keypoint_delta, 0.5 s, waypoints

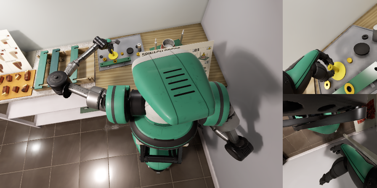R 307 1053 202, 56 46 -69, -21 89 41, 96, tips 15 -12 123, 21 106 124, 4 106 125, -13 107 122, -28 104 102. L -292 848 729, 0 100 0, 8 0 -100, 13, tips 14 -32 124, 25 -59 126, 6 -60 125, -10 -40 64, -21 -39 58. Base. Camera 1778, -7 91 40, 100 8 0

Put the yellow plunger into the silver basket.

R500500500 L512455500498499513501499488t504476491i497514495m500510495r500500496l500500496 B500500500
